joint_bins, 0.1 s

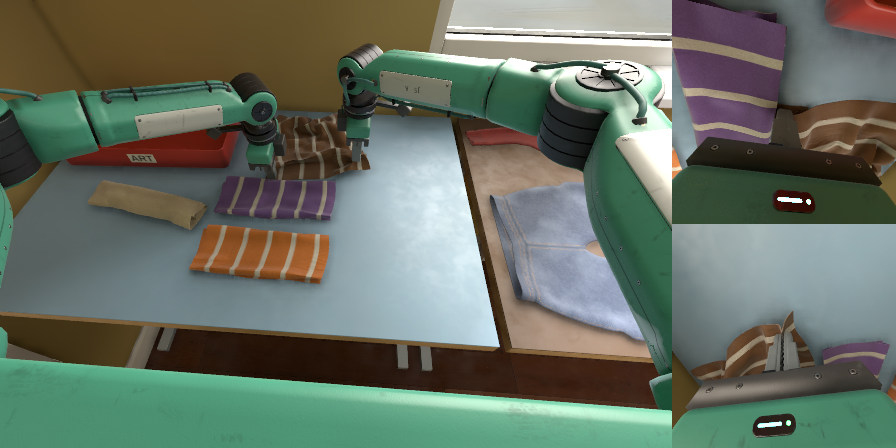R joints 89 6 -105 58 -83 76 -38, 714 -1 42, 1 0 -100, -100 0 -1, 2. L joints 83 35 -98 86 81 -75 -37, 665 198 14, 8 1 -100, 100 0 8, 0. Torso joints 550. Base. Head 4 54. Camera 129 6 571, 58 4 -81, 7 -100 0

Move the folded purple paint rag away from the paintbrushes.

128 128 128 128 128 128 128 7 128 128 128 127 128 128 127 21 128 128 128 128 128 128
